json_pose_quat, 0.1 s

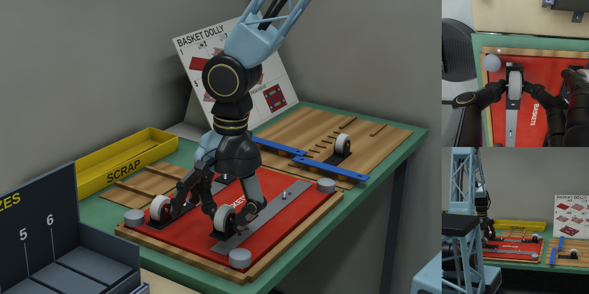R 572 142 83, 3 0 -100, 99 12 3, 23, tips 0 -26 175, 30 94 176, 0 20 178, -30 95 176. Base. Camera -117 961 695, 60 -69 -40, -76 -66 1
{"arm": {"position": [0.572, 0.142, 0.083], "rotation": [0.011, 0.663, 0.749, 0.009], "gripper": 0.023, "thumb": [0.000, -0.026, 0.175], "index": [0.030, 0.094, 0.176], "middle": [0.000, 0.020, 0.178], "ring": [-0.030, 0.095, 0.176]}, "base": [0.000, 0.000, 0.000]}

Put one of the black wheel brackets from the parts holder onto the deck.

{"arm": {"position": [0.571, 0.142, 0.082], "rotation": [0.013, 0.663, 0.749, 0.013], "gripper": 0.009, "thumb": [0.000, -0.013, 0.171], "middle": [0.000, -0.001, 0.169], "ring": [-0.030, 0.094, 0.176]}}
